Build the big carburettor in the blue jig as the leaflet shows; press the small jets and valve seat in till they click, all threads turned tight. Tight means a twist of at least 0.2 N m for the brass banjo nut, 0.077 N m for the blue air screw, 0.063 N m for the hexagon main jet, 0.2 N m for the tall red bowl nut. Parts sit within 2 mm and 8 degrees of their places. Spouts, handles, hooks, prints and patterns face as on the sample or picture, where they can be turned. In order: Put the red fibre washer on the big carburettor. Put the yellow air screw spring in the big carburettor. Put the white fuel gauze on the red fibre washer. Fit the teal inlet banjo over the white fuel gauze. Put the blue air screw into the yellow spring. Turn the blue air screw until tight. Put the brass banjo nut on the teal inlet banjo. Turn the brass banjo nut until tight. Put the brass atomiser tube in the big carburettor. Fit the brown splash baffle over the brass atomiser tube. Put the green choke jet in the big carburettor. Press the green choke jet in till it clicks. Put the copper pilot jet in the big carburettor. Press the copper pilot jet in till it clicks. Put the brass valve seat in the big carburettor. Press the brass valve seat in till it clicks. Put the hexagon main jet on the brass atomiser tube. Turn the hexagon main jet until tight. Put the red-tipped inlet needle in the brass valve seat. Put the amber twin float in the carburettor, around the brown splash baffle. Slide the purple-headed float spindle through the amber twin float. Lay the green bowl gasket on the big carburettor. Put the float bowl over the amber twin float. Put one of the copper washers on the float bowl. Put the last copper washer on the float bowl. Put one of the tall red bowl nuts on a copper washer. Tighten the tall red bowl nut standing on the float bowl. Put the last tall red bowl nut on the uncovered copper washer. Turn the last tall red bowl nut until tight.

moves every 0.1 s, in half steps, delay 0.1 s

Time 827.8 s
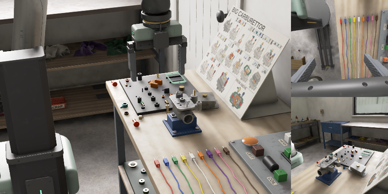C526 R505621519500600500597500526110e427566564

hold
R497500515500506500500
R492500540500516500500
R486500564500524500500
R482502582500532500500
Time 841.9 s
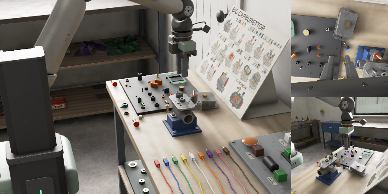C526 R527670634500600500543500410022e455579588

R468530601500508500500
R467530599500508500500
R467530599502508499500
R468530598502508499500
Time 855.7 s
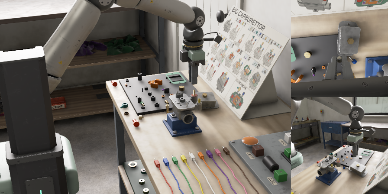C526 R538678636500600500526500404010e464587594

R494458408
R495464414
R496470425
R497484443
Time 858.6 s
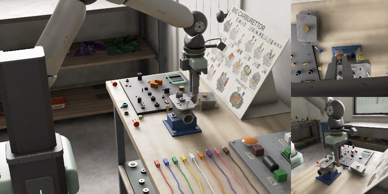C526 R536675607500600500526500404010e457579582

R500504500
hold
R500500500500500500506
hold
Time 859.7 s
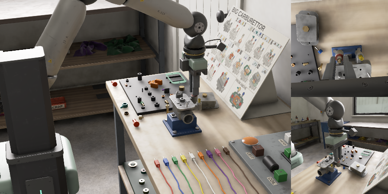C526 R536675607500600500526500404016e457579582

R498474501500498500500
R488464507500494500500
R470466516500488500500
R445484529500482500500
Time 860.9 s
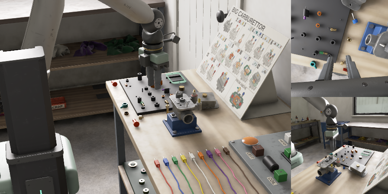C526 R501677625500600500559500419027e438570581

R419534543500476500500
R426540539500478500500
R434546533501480502500
R456546523501482502500
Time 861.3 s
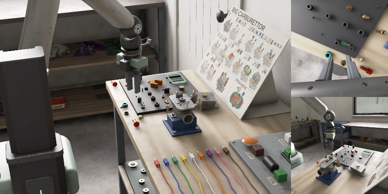C526 R483685634500600500572499431027e434569584

R475540513500486500500
R489532506
R496524502500498500500
R500514500
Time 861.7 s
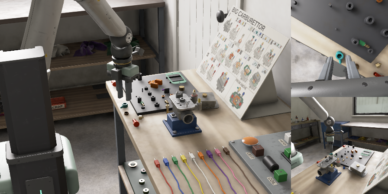C526 R476694637500600500579500439027e436571588

hold
hold
hold
R500512500500498500500
R500522500500496500500
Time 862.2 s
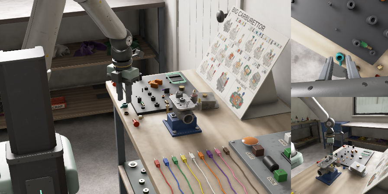C526 R476696637500600500579500439027e437572589

R500522500500496500500
R499516498
hold
hold
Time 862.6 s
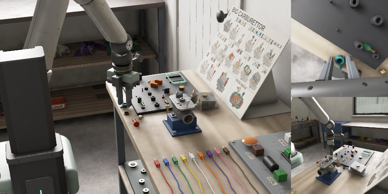C526 R476700637500600500581500441027e440573591

R500500500502500499497
hold
R500500500500500500497
hold
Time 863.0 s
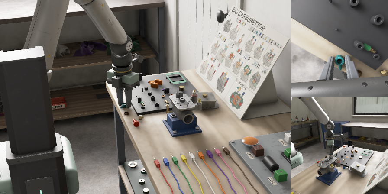C526 R476700637501600500581500441024e440573590

R500500500500500500497
hold
R500500500500500500497
hold
R500500500500500500497
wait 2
R502488499500504500500
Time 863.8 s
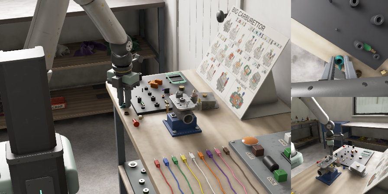C526 R476700637500600500581500441019e440573590

R505476497500510500500
R516472492500520500500
R526472489501532502500
R533472485501538502500
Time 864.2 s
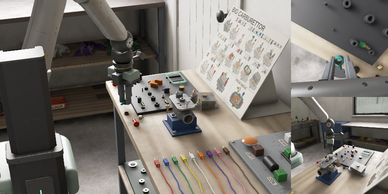C526 R479695636500600500573500432019e437571588

R534474482500538500500
R535478481500538500500
R538478482500538500500
R537478480498538501500e506500490
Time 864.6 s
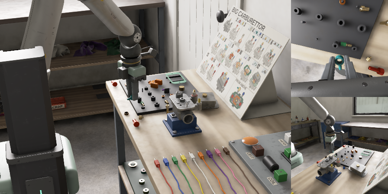C526 R485690633500600501553501415019e437571586

R537478480499538498500e506500490
R537478480499538498500
R536478483500538500500
R536480483500538500500
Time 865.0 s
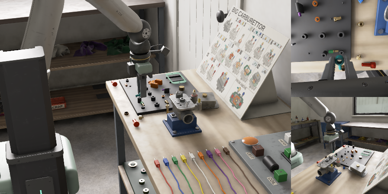C526 R493686628500600500527500404019e437571584

R535480481500538500500
R538480482500538500500
R537480480500538500500
R537480480500538500500
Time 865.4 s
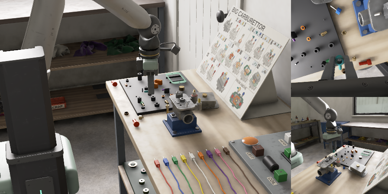C526 R501681624500600500497500400019e439571584

R537478480500538500500
R538480482500538500500
R535480481500538500500
R537478480500538500500
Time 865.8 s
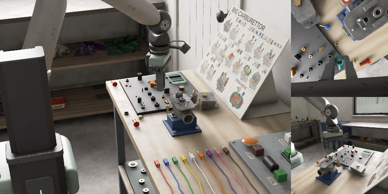C526 R510676620500600500468500405019e441572584

R538478482500538500500
R536480483500538500500
R535480481499538498500
R537478480499538498500
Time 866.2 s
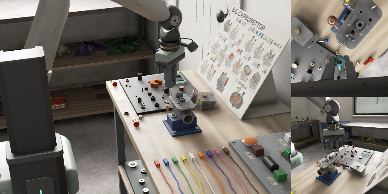C526 R518672616500600500442500418019e443573585

R538480482500538500500
R537482480500538500500
R537484480500538500500e521508498
R540488481500538500500
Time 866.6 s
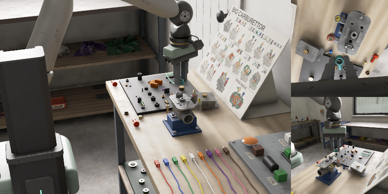C526 R526667612500600500421500439019e446574586

R539496479500538500500
R533510485500536500500
R523522488500532500500
R512526493500520500500
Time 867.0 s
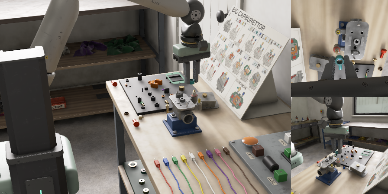C526 R534666607500600500407500464019e452577586

R504520498499510498500
R500512500
hold
hold
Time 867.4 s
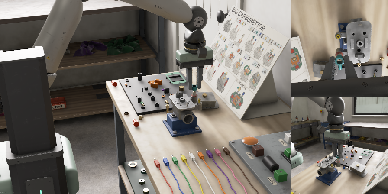C526 R536671607500600500403500474019e454578588

hold
R500504500
R500510500
R500510500
R500506500503500501500
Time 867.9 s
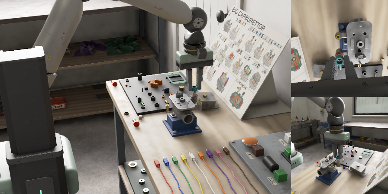C526 R536672607500600500404500474019e454578588

R500504500
R500506500
R501506502
R500508500
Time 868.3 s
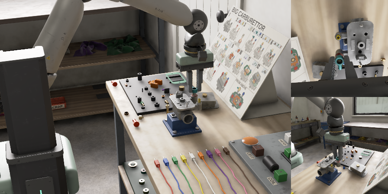C526 R536673607500600501403500474019e455579588

hold
hold
R500504500
R500502500
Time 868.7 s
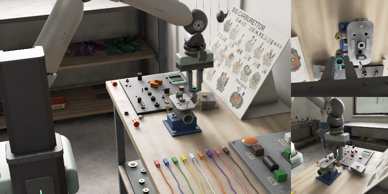C526 R536673607500600501403500474019e455579588

R499500503
hold
R501500502
R502500499
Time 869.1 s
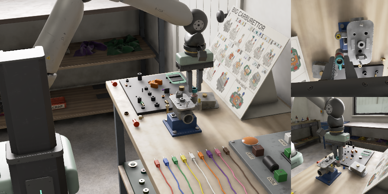C526 R536673607500600501404500474019e455579588

R501502497
hold
R497502499
hold
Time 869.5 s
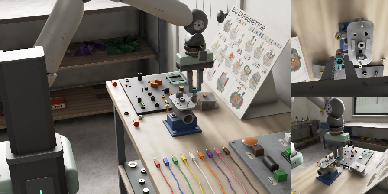C526 R536673607500600501404500474019e455579588

R498502501
R501502502
R501504502
R500508500
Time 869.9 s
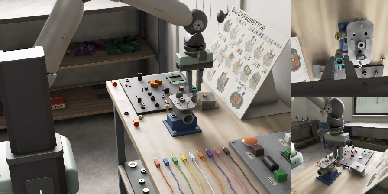C526 R536673607500600501403500474019e455579588

hold
hold
R500504500
R500502500
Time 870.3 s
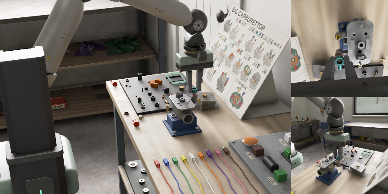C526 R536673607500600501404500474019e455579588

R501500502
R502500504
hold
R502500499
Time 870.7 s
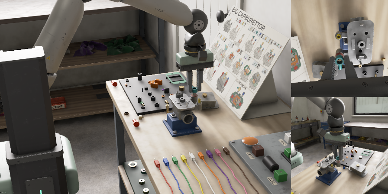C526 R536673607500600501404500474019e455579588

R503500496
hold
R498502496
R496502497
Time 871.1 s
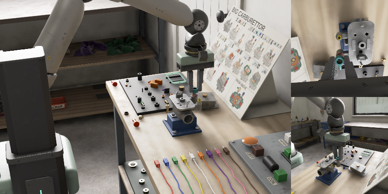C526 R536673607500600501404500474019e455579588

R496502500
R496502502
R497502504
hold
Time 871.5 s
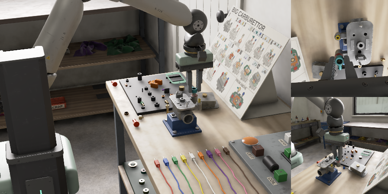C526 R535673607500600501403500474019e454578588

R502502504
hold
R503504501
R502506499
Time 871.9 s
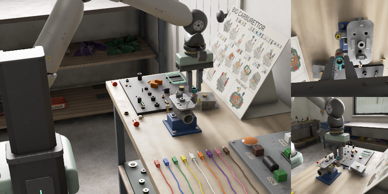C526 R536673607500600501404500474019e455579588

hold
hold
hold
R499504498
R499510498
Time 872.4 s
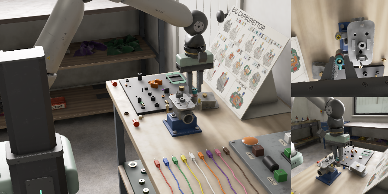C526 R536674607500600501404500474019e455579588

R500510500
R501506502
hold
R500500500500500500506
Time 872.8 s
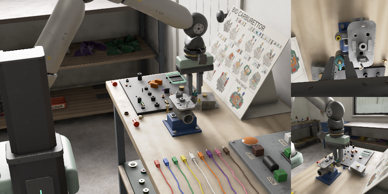C526 R536676607500600501404500474019e455579588

hold
R500498500
hold
hold
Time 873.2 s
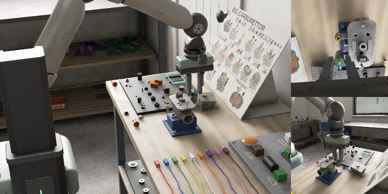C526 R536676607500600501403500474025e455579588

hold
R500488500
R498474501498504501500
R494466510496514500500
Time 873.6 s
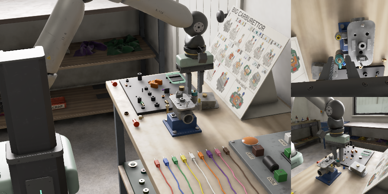C526 R536674607500600501403500474025e455579588

R489466522492526502500
R482474534489532501500
R479490541489534501496
R477508542490534503500
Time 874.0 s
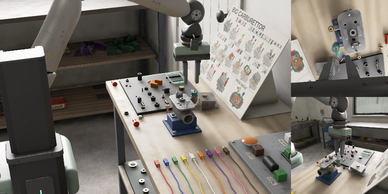C526 R533667613499600495400498494022e452578591

R479522538490534503500
R485534531489534501500e510516527
R487544523489532501500
R493550513490532503500
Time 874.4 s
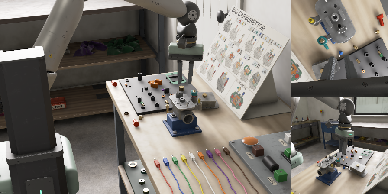C526 R529673620495599488402497520021e452581598

R494552510490534503500
R497552506492534502500
R497552504491532500500
R499550503489532501500
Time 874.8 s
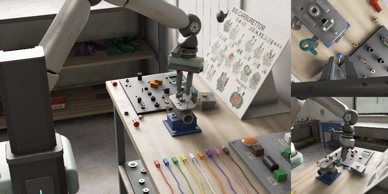C526 R528684622489598483410498544021e457586605

R499544503492528502500
R500534500496518500500
R500524500498510501500
R500514500498504501500
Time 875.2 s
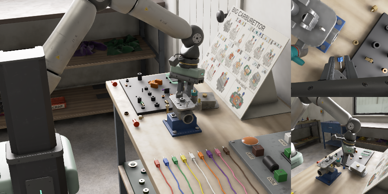C526 R527693622485597480420500560021e460592610

hold
R498500501
hold
R500502500
R500512500
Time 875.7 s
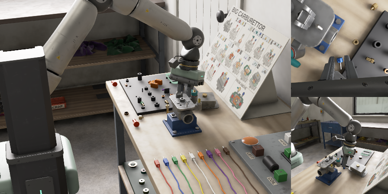C526 R527694622484597479420500560021e461593611

R500524500500498500500
R500524500
R500516500
R500510500
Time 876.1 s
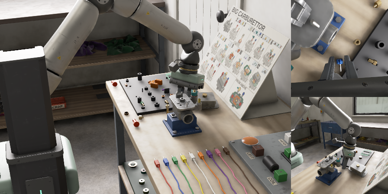C526 R527698622484597479420500560021e462595612

R500508500
hold
R500500500500498500500
R500500500500498500496
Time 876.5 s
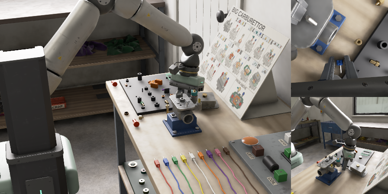C526 R527700622485597479420500560021e463595613

hold
R500500500500500500496
R500500500500500500496
R500500500500500500496
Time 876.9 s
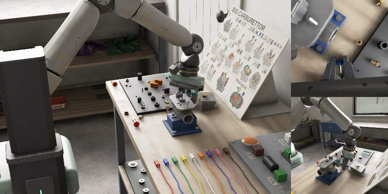C526 R527700622485597479419500559015e463595613

hold
R500500500500500500496
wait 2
R500488500
R501476502500498500500
R499472507500486500500
